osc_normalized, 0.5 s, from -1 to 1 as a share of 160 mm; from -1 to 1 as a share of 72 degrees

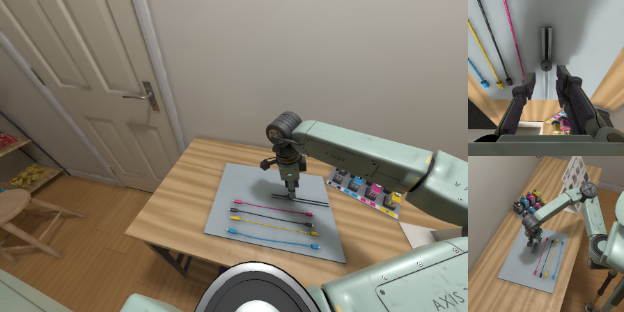R 602 -60 72, 4 -31 -95, 99 13 0, 34. Base. Head 19 43. Camera 234 27 524, 69 24 -68, 33 -95 0

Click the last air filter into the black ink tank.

[-0.001, 0.001, -0.206, 0.000, 0.000, 0.000, 0.43, 0.000, 0.000, 0.000, 0.000, 0.000]
